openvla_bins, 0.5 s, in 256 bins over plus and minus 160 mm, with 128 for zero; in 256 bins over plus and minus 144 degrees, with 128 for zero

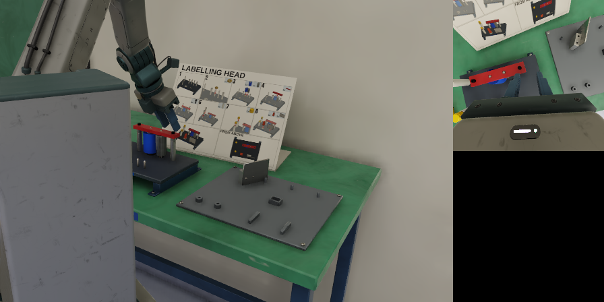R -153 -73 1125, 28 69 67, 75 27 -60, 34. Base. Camera 497, 5 -93 -36

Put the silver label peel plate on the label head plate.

223 149 123 128 136 131 80 128 128 128
